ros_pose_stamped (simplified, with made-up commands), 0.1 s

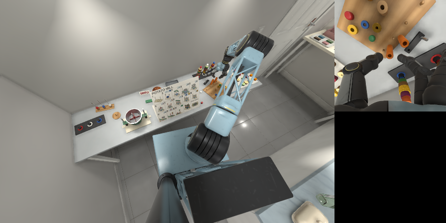R 730 -523 94, 0 0 -100, 45 89 0, 37, tips 0 -31 176, 30 124 157, 0 29 178, -30 122 159. Base. Camera 2 188 983, 44 -10 -89, -22 -97 0
pose: {position: {x: 0.7296, y: -0.5234, z: 0.0944}, orientation: {x: -0.229, y: -0.973, z: 0.000, w: 0.002}}
gripper: {position: 0.0368}
thumb: {thumb_x: 0.0000, thumb_y: -0.0310, thumb_z: 0.1756}
index: {index_x: 0.0303, index_y: 0.1243, index_z: 0.1571}
middle: {middle_x: 0.0000, middle_y: 0.0291, middle_z: 0.1782}
ring: {ring_x: -0.0303, ring_y: 0.1220, ring_z: 0.1594}
base: {forward: 0.0000, left: 0.0000, turn_left: 0.000}

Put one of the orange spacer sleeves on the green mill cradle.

pose: {position: {x: 0.7297, y: -0.5236, z: 0.0812}, orientation: {x: -0.229, y: -0.973, z: 0.000, w: 0.000}}
gripper: {position: 0.0370}
thumb: {thumb_x: 0.0000, thumb_y: -0.0312, thumb_z: 0.1755}
index: {index_x: 0.0303, index_y: 0.1242, index_z: 0.1579}
middle: {middle_x: 0.0000, middle_y: 0.0292, middle_z: 0.1781}
ring: {ring_x: -0.0303, ring_y: 0.1247, ring_z: 0.1569}
